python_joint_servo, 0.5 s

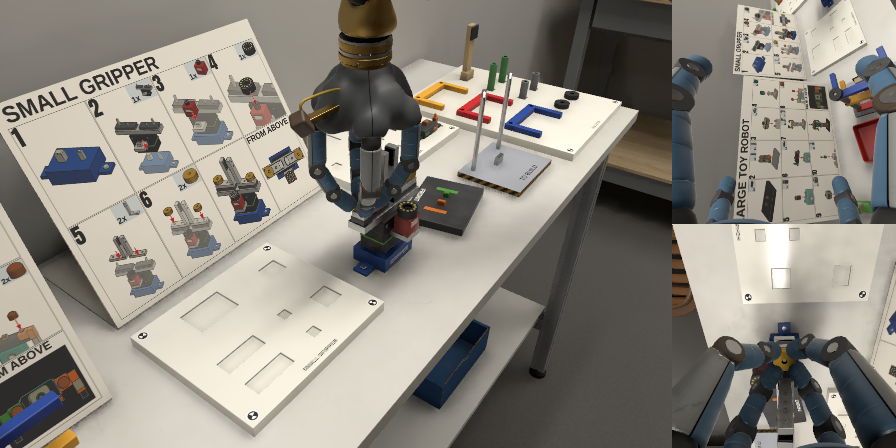R joints 34 78 -87 97 79 -94 105, 699 -104 976, -1 1 -100, 73 -68 -1, 17, tips 0 -18 179, 19 -2 179, 2 18 178, -18 2 178. L joints 80 55 -49 98 102 -89 33, 659 499 1186, 51 -70 -50, -86 -48 -19, 195, tips 0 110 179, 110 0 179, 0 -110 179, -110 0 179. Torso joints 354. Camera 296 391 1387, 55 -60 -58, -75 -67 -1
right.servo_j([0.596, 1.358, -1.521, 1.689, 1.370, -1.639, 1.831])
right.gripper.move(0.017)
right.move_thumb(0.000, -0.018, 0.179)
right.move_index(0.019, -0.002, 0.179)
right.move_middle(0.002, 0.018, 0.178)
right.move_ring(-0.018, 0.002, 0.178)
left.servo_j([1.399, 0.964, -0.863, 1.717, 1.783, -1.560, 0.571])
left.gripper.move(0.195)
left.move_thumb(0.000, 0.110, 0.179)
left.move_index(0.110, 0.000, 0.179)
left.move_middle(0.000, -0.110, 0.179)
left.move_ring(-0.110, 0.000, 0.179)
torso.move(0.354)

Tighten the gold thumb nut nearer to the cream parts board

right.servo_j([0.597, 1.347, -1.511, 1.693, 1.357, -1.648, 2.003])
right.gripper.move(0.002)
right.move_thumb(0.000, 0.010, 0.160)
right.move_index(-0.018, 0.001, 0.151)
right.move_middle(-0.001, -0.018, 0.151)
right.move_ring(0.018, -0.002, 0.152)
left.servo_j([1.399, 0.963, -0.864, 1.717, 1.783, -1.560, 0.570])
